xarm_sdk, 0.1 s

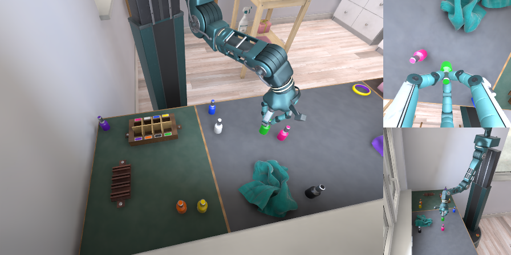R 537 41 116, 0 0 -100, -76 -65 0, 10, tips 0 -15 151, 10 6 152, -11 6 152. Base. Camera 689 -418 622, -47 36 -80, 61 79 -1
arm.set_servo_cartesian([537.4, 40.8, 116.1, -179.9, -0.2, -49.8])
arm.set_gripper_position(55)
arm.move_thumb(0.0, -15.2, 151.4)
arm.move_index(10.0, 5.8, 151.6)
arm.move_middle(-10.9, 6.3, 151.6)
base.move(0.0, 0.0, 0.0)

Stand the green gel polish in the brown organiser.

arm.set_servo_cartesian([533.0, 36.6, 150.1, -180.1, -0.1, -49.8])
arm.set_gripper_position(119)
arm.move_thumb(0.0, 9.2, 135.9)
arm.move_index(-20.6, -12.4, 125.9)
arm.move_middle(19.9, -12.0, 125.8)
